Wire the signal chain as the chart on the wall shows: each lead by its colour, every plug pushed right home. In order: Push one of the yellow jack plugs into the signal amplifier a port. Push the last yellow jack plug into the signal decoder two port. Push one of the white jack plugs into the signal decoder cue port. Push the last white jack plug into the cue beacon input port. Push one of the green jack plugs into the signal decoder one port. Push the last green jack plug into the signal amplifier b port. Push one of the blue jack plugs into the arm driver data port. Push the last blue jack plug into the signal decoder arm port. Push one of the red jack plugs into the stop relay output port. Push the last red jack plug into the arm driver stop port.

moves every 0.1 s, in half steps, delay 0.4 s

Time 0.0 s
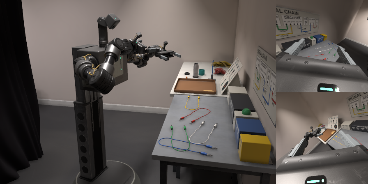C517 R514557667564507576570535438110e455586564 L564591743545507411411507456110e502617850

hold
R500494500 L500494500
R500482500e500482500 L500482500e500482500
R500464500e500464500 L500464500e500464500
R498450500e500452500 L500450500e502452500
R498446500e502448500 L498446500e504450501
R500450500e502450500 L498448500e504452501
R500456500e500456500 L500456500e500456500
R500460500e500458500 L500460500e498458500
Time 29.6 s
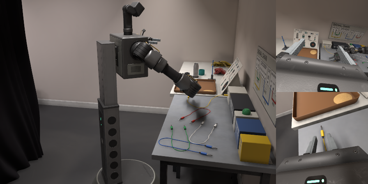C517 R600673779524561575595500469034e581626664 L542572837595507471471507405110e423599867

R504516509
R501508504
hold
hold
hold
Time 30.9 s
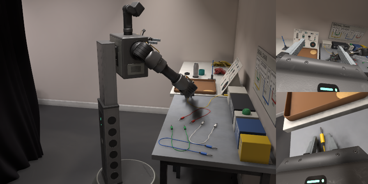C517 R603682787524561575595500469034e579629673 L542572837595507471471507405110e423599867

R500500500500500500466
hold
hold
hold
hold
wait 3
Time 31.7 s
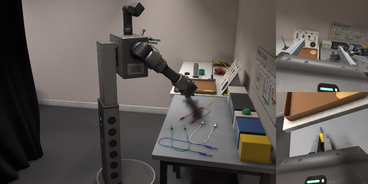C517 R603682787524562575595500469012e579629672 L542572837595507471471507405110e423599867

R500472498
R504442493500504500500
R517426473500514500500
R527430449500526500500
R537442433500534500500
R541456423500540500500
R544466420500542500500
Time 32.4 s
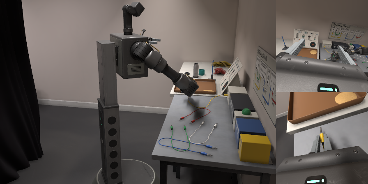C517 R604673785527562574594500465013e582626669 L542572837595507471471507405110e423599867

R542470419500542500500
R542474419500542500500
R542478418500542500500
R542484418500542500500
R542488418500544500500
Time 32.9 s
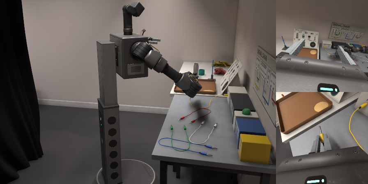C517 R614662767550561561577500437012e582624657 L542572837595507471471507405110e423599866

R540496419500542500500
R538502417498542500500
R538510417498542500500
R538518417500542500500
R536526416500542500500
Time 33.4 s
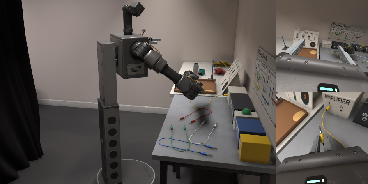C517 R624658746568561539550501413012e580625648 L542572837595507471471507405110e423599866

R536528416500542500500
R538530419498542500500
R539530423498542500500
R545534431500542500500
R550536444500540500500
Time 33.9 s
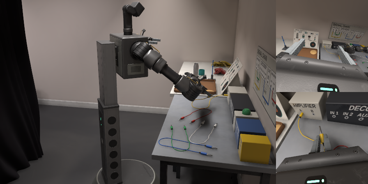C517 R634662724578561512515501401012e580624641 L542572837595507471471507405110e423599867

R546532464500530500500
R533522483500520500500
R520512492500510500500
R509504498500504500500
hold
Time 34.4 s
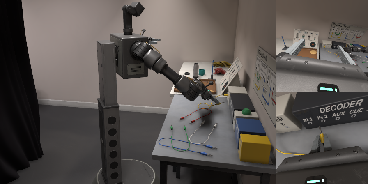C517 R645671709577562485481500402012e580625644 L542572837595507471471507405110e423599867

hold
hold
hold
R514502495
R527502490
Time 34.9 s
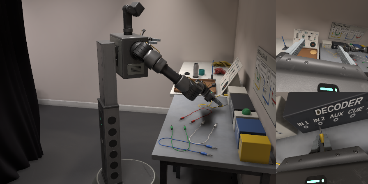C517 R648673708576562481476500403012e580625646 L542572837595507471471507405110e423599867

R531500491
R526500494
R513500497
R509498496500502498500
hold
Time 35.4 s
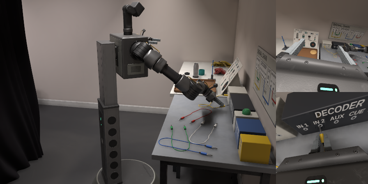C517 R652673706576562481476500403012e581624646 L542572837595507471471507405110e423599867

hold
R499498498
R489496502500500502500
R487500503502500511500
R491502502506502520500
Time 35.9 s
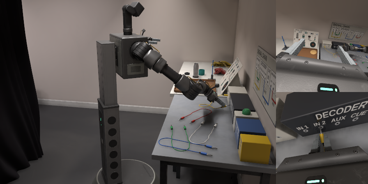C517 R653673706576562481476500403012e581624647 L542572837595507471471507405110e423599866

R498500501508504527500
R500502500508504529500
R503504497505502524500
R505502495505502515500
R511500496
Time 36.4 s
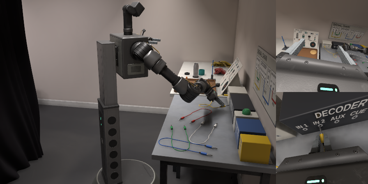C517 R651673707568571482475500403012e575632650 L542572837595507471471507405110e423599867

R514498495
R511498496
R506498499500500500500
hold
hold
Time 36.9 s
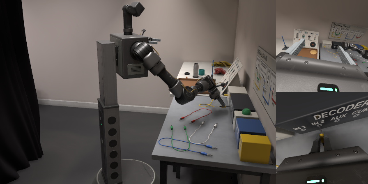C517 R653674706558580484473500404012e572636657 L542572837595507471471507405110e423599867

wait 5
R511500498
R522498495
R529498492
R537498490
R540502487
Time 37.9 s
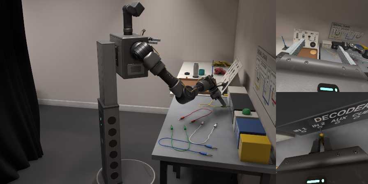C517 R654673706558580484473500404012e573635657 L542572837595507471471507405110e423599867

R540502489
R529502488e509490496 Le483470502
R520500494e503496495 Le500500500
hold
hold
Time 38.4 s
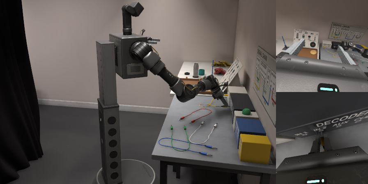C517 R659673705557581484473500404014e576633659 L542572837595507471471507405110e423599866

hold
R504502499
R500500500
hold
hold
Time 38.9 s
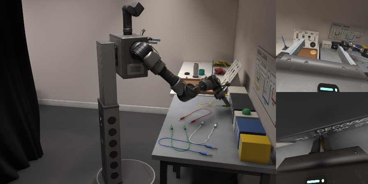C517 R661673704557580484473500404013e576633659 L542572837595507471471507405110e423599867

hold
hold
R500500502
hold
R500500502500500500515
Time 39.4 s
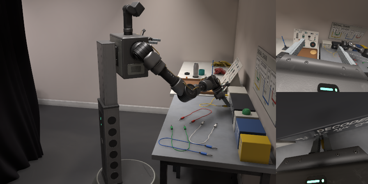C517 R661673704558580484473500404013e575633658 L542572837595507471471507405110e423599867

hold
hold
hold
hold
hold
hold
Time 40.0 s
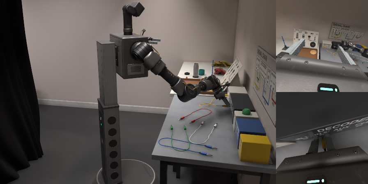C517 R660673705558580484473500404028e575633659 L542572837595507471471507405110e423599866

R487502501500498500500
R477506503500496500500
R474506504
R478504505500498500500
R485504505500498500500
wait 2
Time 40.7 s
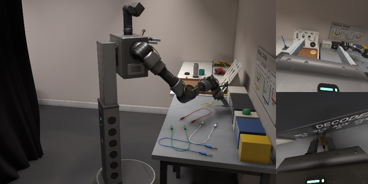C517 R657674705558580485475500403028e573635657 L542572837595507471471507405110e423599867

hold
hold
R500500500500500500472
hold
hold
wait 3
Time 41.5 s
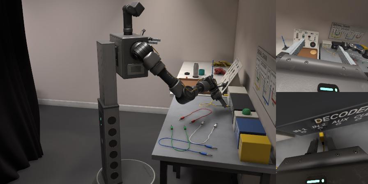C517 R655674706559580485476500403028e572636657 L542572837595507471471507405110e423599867

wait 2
R507500497
R515498495
R524498493
R526498494
R529500492
R530500493
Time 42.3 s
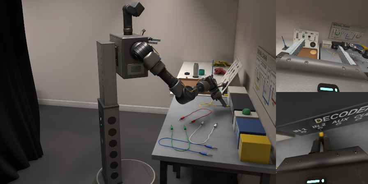C517 R655674705558580485476500403013e573635657 L542572837595507471471507405110e423599866

R522498493
hold
hold
hold
R504500499
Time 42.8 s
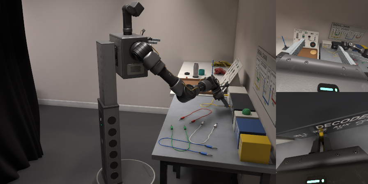C517 R659674705557581485476499403013e575634658 L542572837595507471471507405110e423599866

R496498501
R494498501
hold
hold
R496498501500500500521
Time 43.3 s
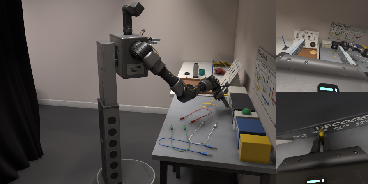C517 R659674705558580485476500403013e574634657 L542572837595507471471507405110e423599867

hold
hold
hold
hold
hold
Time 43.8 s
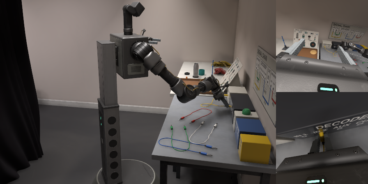C517 R659674705558580486476500403031e574634657 L542572837595507471471507405110e423599867

hold
hold
Re507492497
Re515482495
Re524476495
Re526474496
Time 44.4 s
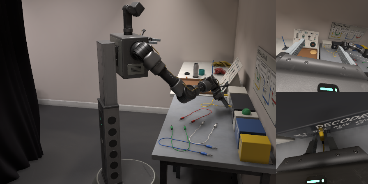C517 R658674705558580486476500403034e574634657 L542572837595507471471507405110e423599866

Re525470498
Re527466498
Re527464498
R500500500e529462501
Re531458501
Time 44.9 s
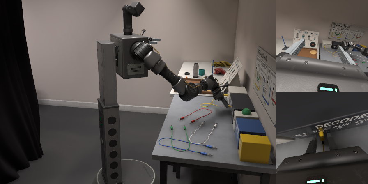C517 R658674705559580486476500403034e579628656 L542572837595507471471507405110e423599867

Re530456503
Re528454503
Re528452505
Re527450506
Re527448508
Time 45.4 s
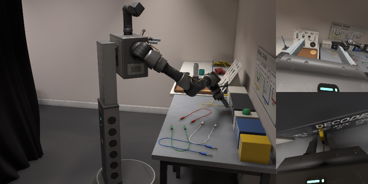C517 R658674705559580486476500403034e587618655 L542572837595507471471507405110e423599867

Re524448510
Re522450511
R498496500e520452513
R485480503e515462506
R469458503500498500500e509474496
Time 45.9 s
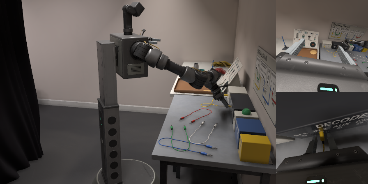C517 R658674705559580486476500403034e593606657 L542572837595507471471507405110e423599866

R449444490498490500500e504480466
R435442472499482498500e501474436
R430458446499472496500
R431480426499466494500
R432492414499462494500
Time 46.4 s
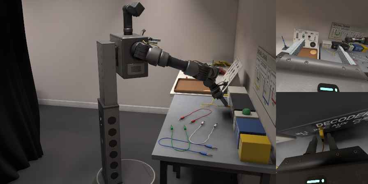C517 R654669705559580486477500403034e597597655 L542572837595507471471507405110e423599867

R432494416499460494500
R431496418501460494500
R429496417501458494500
R429494417501458494500
R431492418504458493500
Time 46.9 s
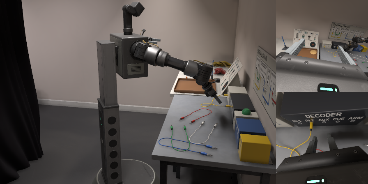C517 R637661689564576502503500400034e588593623 L542572837595507471470507405110e423599866

R433494418504460491500
R434494416504460491500
R434496416504458491500
R432500416504458491500
R431502418506458493500
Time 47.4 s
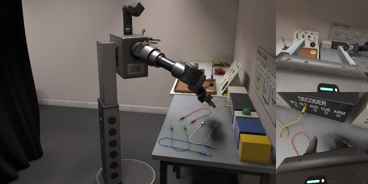C517 R619661669563574526537500407034e560586587 L542572837595507471470507405110e423599866

R434508423506460493500
R446520440505460495500
R462534462503462497500
R481538485502470499500
R496536501502480500500
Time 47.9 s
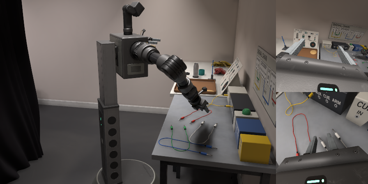C517 R602661648554569549567500426034e538569575 L542572837595507471471507405110e423599866

R503524507500488500500
R501512506
R500504502
R500502500500500500500
hold
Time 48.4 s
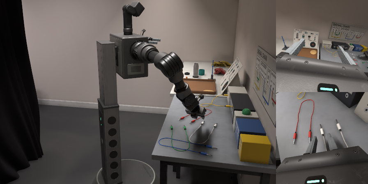C517 R595669642541566563584500446034e539571575 L542572837595507471471507405110e423599866

R500500500
hold
R504506509500498500500
R513522524500496500500
R524536537500496500500
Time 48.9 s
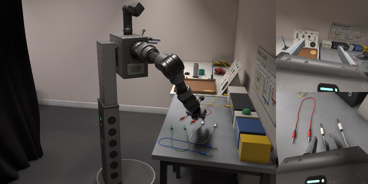C517 R595670642540566563585500447034e540572575 L542572837595507471471507405110e423599866

R529546542500496500500
R526546539500496500500
R518540529
R508528516
R504514509
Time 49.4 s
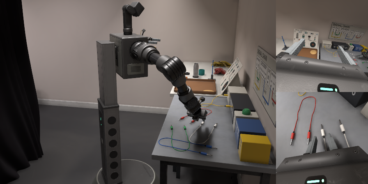C517 R598675647538566564586500449034e545579578 L542572837595507471471507405110e423599866

R501506504
hold
hold
R500500500500500500466
hold
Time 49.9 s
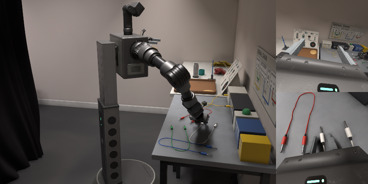C517 R602683653537566565587500450034e549586581 L542572837595507471471507405110e423599866

hold
hold
hold
hold
hold
hold
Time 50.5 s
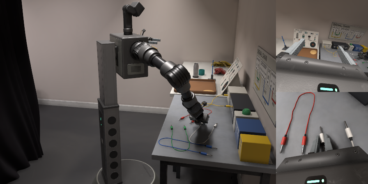C517 R602683653537566565587500450013e549586581 L542572837595507471471507405110e423599866

R502474500
R505448503500504500500
R513430513500514500500
R523432524500524500500
R534446531500532500500
R539462534500538500500
R541472534500540500500
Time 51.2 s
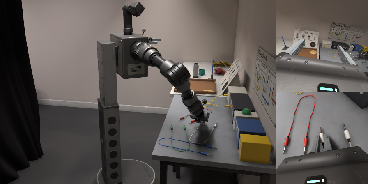C517 R603677653539566564586500448013e547581579 L542572837595507471471507405110e423599866

R539476534500540500500e530522520
R539478534500540500500e536524523
R539482536500540500500e541530528
R537490534500540500500e547536538
R535496533500540500500e551536543
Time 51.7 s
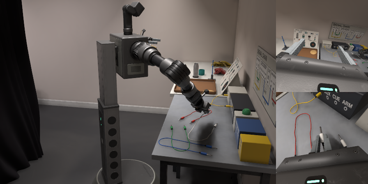C517 R612665661556566550566500425013e550582581 L542572837595507471471507405110e423599866

R536502531498540500500
R536506531498538500500
R535512533500540500500
R535518533500540500500
R536522531498540500500
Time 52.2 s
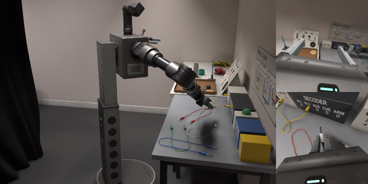C517 R621662670570566527536501407013e562591591 L542572837595507471471507405110e423599866

R541522528498540500500e542582598
R547528517500540500500e519596593
R549538503500538500500
R543536494498530500500
R533526489498520501500
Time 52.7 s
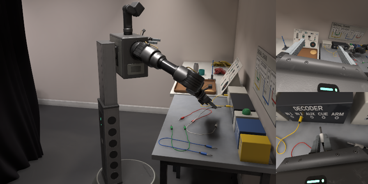C517 R630666678575566502503500400013e576604611 L542572837595507471471507405110e423599866

R521516491500512502500
R509508496
hold
hold
hold
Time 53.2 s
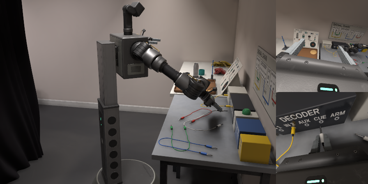C517 R641673678573566483477500403013e578616624 L542572837595507471471507405110e423599867

hold
R514500495
R527500490
R533500489
R529500492
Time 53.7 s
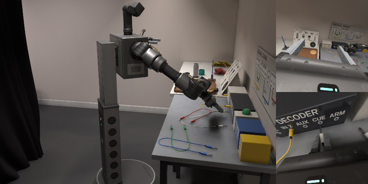C517 R642673678573566482476500403013e578616624 L542572837595507471471507405110e423599867

R526500494
R526498494
R526498494
R529498492
R533498491
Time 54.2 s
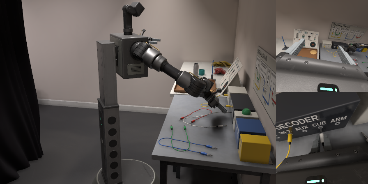C517 R648674676573566482476500403013e581611624 L542572837595507471471507405110e423599867

R535498490
R529498492
hold
hold
R506498499
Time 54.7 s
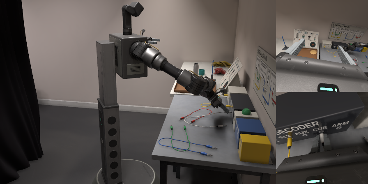C517 R652674675572567482476500403013e582609624 L542572837595507471471507405110e423599866

R498498501
R496498501
hold
R496498501
hold
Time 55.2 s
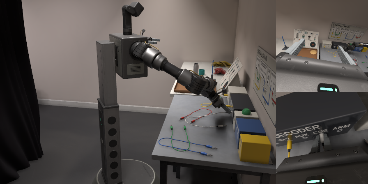C517 R653674675572567482476500403013e582609624 L542572837595507471471507405110e423599867

hold
R496498501500500498521
hold
hold
hold
hold
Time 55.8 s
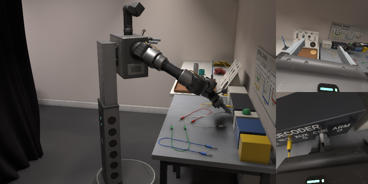C517 R653674675573566482476500403013e582609624 L543572837595507471471507405110e423599867

hold
hold
hold
hold
R485480505
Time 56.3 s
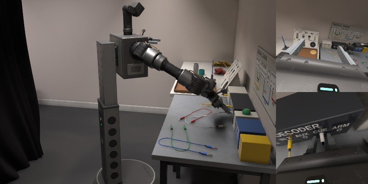C517 R652673675573566482476500403034e582609623 L542572837595507471471507405110e423599867

R468458505500498502500
R450440492500490500500
R443434472498482500500
R443444447498472500500
R448460432500466500500
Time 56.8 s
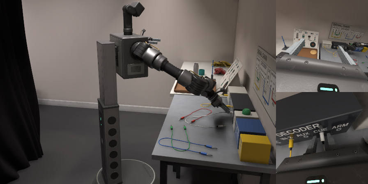C517 R649670676573566483477500403034e581610623 L542572837595507471471507405110e423599867

R448472424500462500500
R448472424500460500500
R448468424500458500500
R448468426500458500500
R448468424502458499500
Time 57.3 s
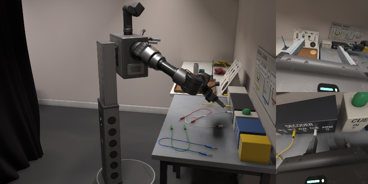C517 R636658663575566500500500400034e568599598 L542572837595507471470507405110e423599866

R448468424502460499500
R449468422500460498500
R448470424500460498500
R446472424500460500500
R446472424500460500500
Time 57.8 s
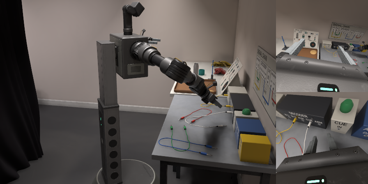C517 R623650644571566526534500406034e544573577 L542572837595507471470507405110e423599867

R450474426502460500500
R453482431502460500500
R463498450500460500500
R472516469500462500500
R488528491502472500500
